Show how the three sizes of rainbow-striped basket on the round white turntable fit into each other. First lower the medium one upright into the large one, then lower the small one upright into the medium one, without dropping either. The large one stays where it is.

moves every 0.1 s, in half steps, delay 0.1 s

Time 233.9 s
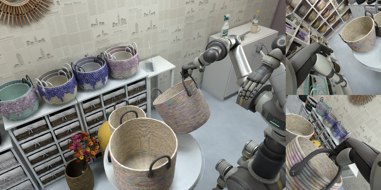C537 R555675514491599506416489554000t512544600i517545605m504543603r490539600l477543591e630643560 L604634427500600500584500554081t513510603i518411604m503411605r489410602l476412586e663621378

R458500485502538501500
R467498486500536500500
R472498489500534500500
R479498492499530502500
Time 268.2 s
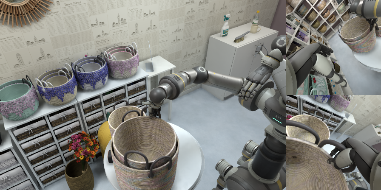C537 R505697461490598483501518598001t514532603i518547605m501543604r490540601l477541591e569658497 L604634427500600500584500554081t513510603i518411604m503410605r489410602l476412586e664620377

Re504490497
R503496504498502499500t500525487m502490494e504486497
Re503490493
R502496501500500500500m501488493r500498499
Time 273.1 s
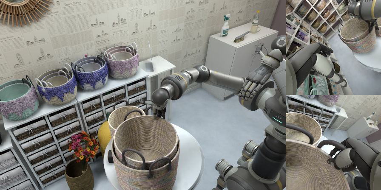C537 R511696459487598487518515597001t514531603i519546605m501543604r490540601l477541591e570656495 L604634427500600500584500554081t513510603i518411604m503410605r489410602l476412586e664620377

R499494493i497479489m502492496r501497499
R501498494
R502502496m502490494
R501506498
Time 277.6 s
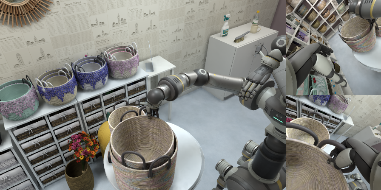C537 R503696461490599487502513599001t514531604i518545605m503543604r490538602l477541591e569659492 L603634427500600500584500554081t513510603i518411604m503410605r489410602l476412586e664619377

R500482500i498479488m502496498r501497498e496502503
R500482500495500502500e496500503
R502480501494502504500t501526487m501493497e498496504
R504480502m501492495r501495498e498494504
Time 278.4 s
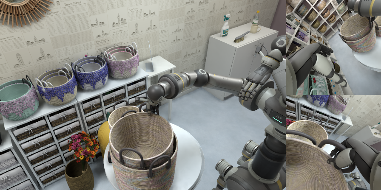C537 R503691461489599487503514599001t514531603i518546605m502543604r490539602l477541591e569659491 L603634427500600500584500554081t513510603i518411604m503410605r489410602l476412586e664620377

hold
R501498498495500502500
R507500494495502502500
R516498494494506504500e501486512
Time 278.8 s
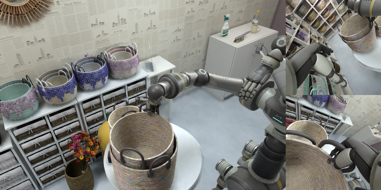C537 R503691461489599487503514599001t514532603i518546605m502543604r491539602l477541591e569659491 L603634427500600500584500554081t513510603i518411604m503410605r489410602l476412586e664620377

R520496496494506504500e503484512
R517496497495506502500e500488509
R512502497496508500500e497492505
R507502494496508500500e498492504
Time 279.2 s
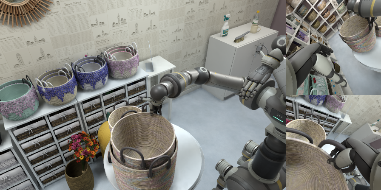C537 R507691460487598486507515599001t514532603i518546605m502543604r491539601l477541591e570657493 L604634427500600500584500554081t513510603i518411604m503410605r489410602l476412586e665619377

R509496495495508502500e500490504
R512492497494506504500e501490503
R512496497495506502500e502490501
R508502497495508502500t500525487i498478487e499492502
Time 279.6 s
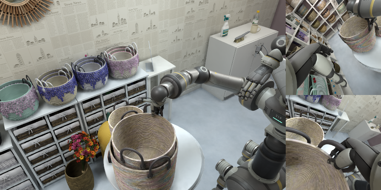C537 R508691459487598487513515598001t514532603i518546605m502544604r491540602l477541591e570656493 L604634427500600500584500554081t513510603i518411604m503410605r489410602l476412586e664619378

R507502494496508503500
R508496497496506503500
R509494500495504502500
hold
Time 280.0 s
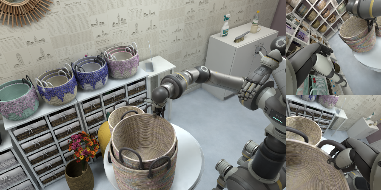C537 R510692459486598488518515597001t514531603i518546605m502544604r491540602l477541591e570655493 L603634427500600500584500554081t513510603i518411604m503410605r489410602l476412586e664619377

hold
hold
R502492501e502492501 Le496508500
R504488502e501490503 L500506500e472526493
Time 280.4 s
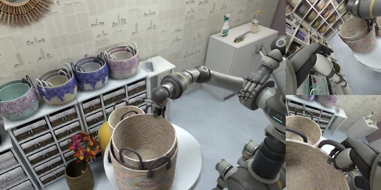C537 R510692459486598488519515597001t514531603i518546605m502544604r491540602l477541591e570655493 L603634427500600500584500554081t513510603i518411604m503410605r489410602l476412586e664619377

Re497492507 L495520496501500498500e449548482
Re495496511 L490530493e440558483
Re492500512 L494534495501500498500e453552487
L502522501e477528493
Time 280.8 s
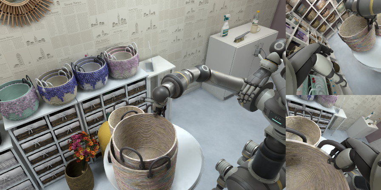C537 R511692459486598488519515597001t514531603i518546605m502544604r491540602l477541591e570654493 L602638426501600501584499554081t513510603i518411604m503410605r489410602l476412586e655628374

Re494498508 L507520503e491520496
R502500501e501486498 L502520501e500510496
R496498498e506480496 L502518501e505506498
R502498501e494502504 L511512505499500502500e496514498
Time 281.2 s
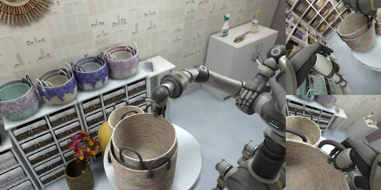C537 R510692459486598487519515597001t514532603i518546605m502544604r491540602l477541591e569654494 L602643426501600501584499554081t513510603i518411604m503410605r489410602l476412586e652632372

Re491508509 L509502504e496508503
L505496504
hold
hold
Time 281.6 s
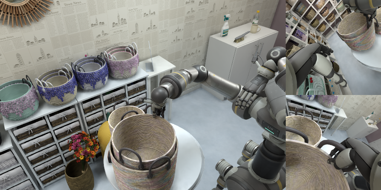C537 R510693459486598487519515597001t514532603i518546605m502544604r491540602l477541591e569654495 L603645427501600500584499554081t513510603i518411604m503410605r489410602l476412586e651634373

L496504498500500500500
hold
R501498498496502503500
R505498498496504503500
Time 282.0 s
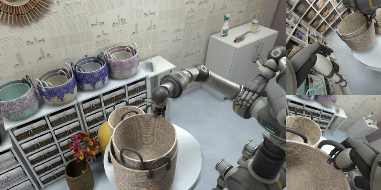C537 R510692459486598487519515597001t514532603i518546605m502544604r491540602l477541591e569654495 L603645427500600500584500554081t513510603i518411604m503410605r489410602l476412586e651634373

R504502495496504503500
R501504494496504503500
R501502494495504502500
R504500497
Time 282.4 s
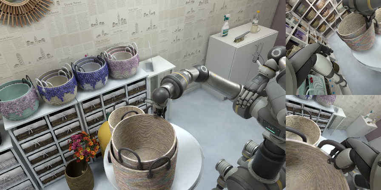C537 R511693458485598488522515597001t514532603i518546605m502544604r491540602l477541591e568655494 L603645427500600500584500554081t513510603i518411604m503410605r489410602l476412586e651634373

R504500497496502503500
R501498498t501524488i498477487r500495497
hold
R500496500495500502500
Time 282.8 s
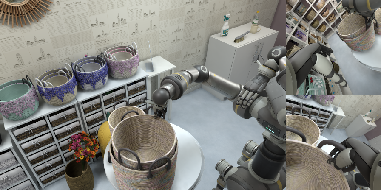C537 R511693457485598488523515596001t514532603i518546605m502544604r490540602l477541591e568655494 L604645427500600500584500554081t513510603i518411604m503410605r489410602l476412586e651634373

R500496500r501493496
hold
R501498498496502503500
R501498498494504504500
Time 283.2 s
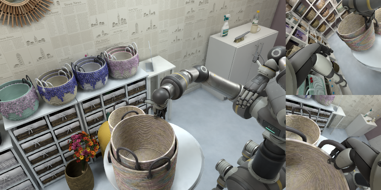C537 R511693457485598488523515596001t514532603i517546605m502544604r489539601l477541591e568655494 L603645427500600500584500554081t513510603i518411604m503410605r489410602l476412586e651634373

R501498498
hold
R501498498496502503500
R501502498
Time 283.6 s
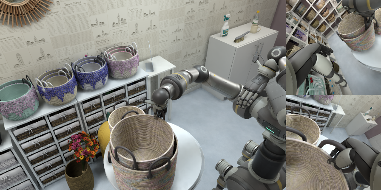C537 R511694457484598487525517595001t514532603i517546605m502544604r489538601l477541591e568655494 L603645427500600500584500554081t513510603i518411604m503410605r489410602l476412586e651634373

R500506500
R500506500
R500506500
R500506500
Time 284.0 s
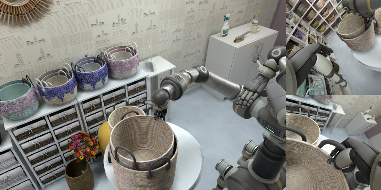C537 R511695457483598487525517595001t514532603i517546605m502544604r489538601l477541591e568655494 L604645427500600500584500554081t513510603i518411604m503410605r489410602l476412586e651634373

R500506500t500525488
hold
hold
hold
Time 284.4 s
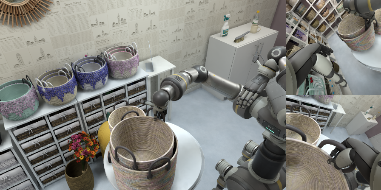C537 R511696457483598487525517595001t514531604i517546604m502543604r489538600l477541591e568656495 L604645427500600500584500554081t513510603i518411604m503410605r489410602l476412586e651634373

R500498500497500501500
R500500500
R502500501
R501500503497498501500
R501500503t500526487r502496498
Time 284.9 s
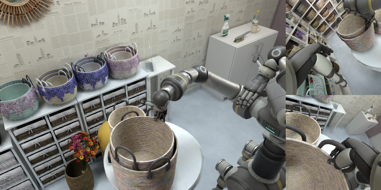C537 R511697457483598486525518595001t514531604i517546604m502543604r489538600l477541591e568656495 L603645427500600500584500554081t513510603i518411604m503410605r489410602l476412586e651634373

R503500504
R503498504
hold
hold
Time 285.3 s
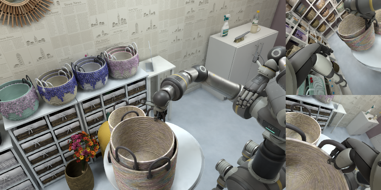C537 R511697457483597486524518595001t514531604i517545604m502543604r490538601l477541591e568656496 L603645427500600500584500554081t513510603i518411604m503410605r489410602l476412586e651634373

hold
R502496501497498501500
hold
R501496503
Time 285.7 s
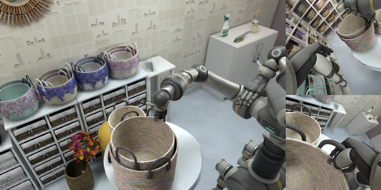C537 R512697457483598486524518596001t514531604i517546605m502543604r489538601l477541591e568656497 L603645427500600500584500554081t513510603i518411604m503410605r489410602l476412586e651634373

hold
R501496503494500504500
hold
hold
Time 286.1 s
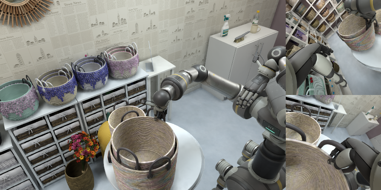C537 R512697458483597486523518596001t513531604i517546605m502543604r489539601l477541591e568656497 L603645427500600500584500554081t513510603i518411604m503410605r489410602l476412586e651634373

R502496501494500504500
hold
hold
R502496501495500502500
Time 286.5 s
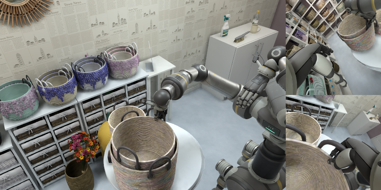C537 R512697458482597485523519595001t513531603i517546605m502543604r489539601l477541591e568656498 L603645427500600500584500554081t513510603i518411604m503410605r489410602l476412586e651634373

hold
R502496501494500504500
hold
R501496503494498504500
hold
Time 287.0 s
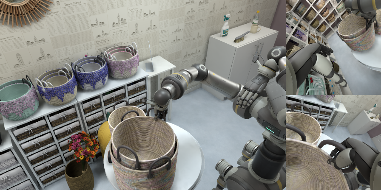C537 R512697458482597484523520595001t513531603i517546605m502543604r489539601l477541591e568655499 L603645427500600500584500554081t513510603i518411604m503410605r489410602l476412586e651634373

R499496502494500504500
hold
R502496501495500502500
hold
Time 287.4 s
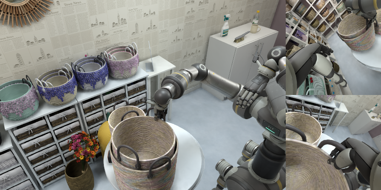C537 R512697458481597483523521595001t513531603i517546605m502543604r489539601l477541591e568655500 L603645427500600500584500554081t513510603i518411604m503410605r489410602l476412586e651634373

Rt499526487
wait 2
R500496500497500501500
R500496500500500500500
hold
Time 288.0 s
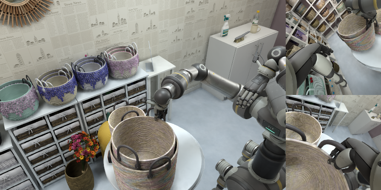C537 R512697458482597483523521595001t513531603i517546605m502543604r489539601l477541591e568655499 L603645427500600500584500554081t513510603i518411604m503410605r489410602l476412586e651634373

R502496501497500501500
R502496501497500501500
R500496500500500500500
R501496498500500500500
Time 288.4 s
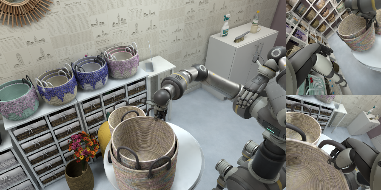C537 R512697458483597485523519595001t513531603i517546605m502543604r489539601l477541591e568655498 L603645427500600500584500554081t513510603i518411604m503410605r489410602l476412586e651634373

R501496498499500502500
R500496500499500502500
hold
R500498500498500499500
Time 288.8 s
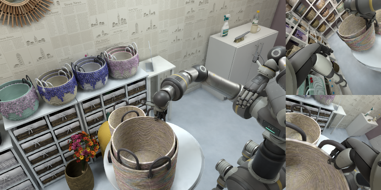C537 R512697458484598488523516596001t513531603i517546605m502543604r489539601l477541591e568655496 L603645427500600500584500554081t513510603i518411604m503410605r489410602l476412586e651634373

R500498500500500500500
hold
hold
hold
